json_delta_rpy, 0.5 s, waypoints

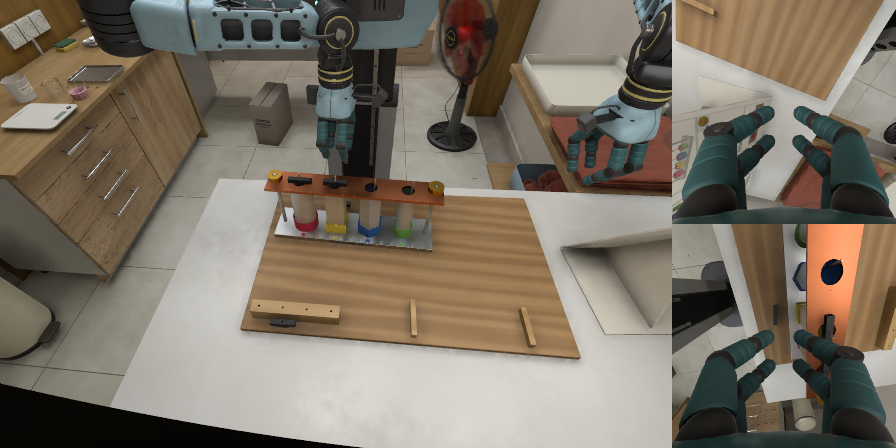R 270 -7 190, 6 -1 -100, 100 -7 6, 19, tips 19 -18 131, 19 18 131, -19 18 131, -19 -18 131. L 298 449 200, 0 0 -100, -91 -42 0, 19, tips 19 18 131, 19 -18 131, -19 -18 131, -19 18 131. Base. Camera 816 97 608, -63 -14 -76, -16 99 -4

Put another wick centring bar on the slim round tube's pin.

{"right": {"position": {"x": -26.9, "y": -1.2, "z": -95.8}, "rotation": {"roll": 0.4, "pitch": -2.7, "yaw": -3.0}, "thumb": {"thumb_x": 0.0, "thumb_y": 0.7, "thumb_z": -0.2}, "index": {"index_x": 0.0, "index_y": -0.1, "index_z": 0.1}, "middle": {"middle_x": 0.0, "middle_y": -0.3, "middle_z": 0.0}, "ring": {"ring_x": 0.0, "ring_y": 0.2, "ring_z": -0.1}}, "left": {"position": {"x": 0.4, "y": 0.2, "z": 0.1}, "index": {"index_x": 0.0, "index_y": -0.8, "index_z": 0.0}, "middle": {"middle_x": 0.0, "middle_y": -0.5, "middle_z": -0.1}, "ring": {"ring_x": 0.0, "ring_y": 0.1, "ring_z": 0.0}}, "base": {"forward": -0.1, "left": 0.1, "turn_left": 0.0}}
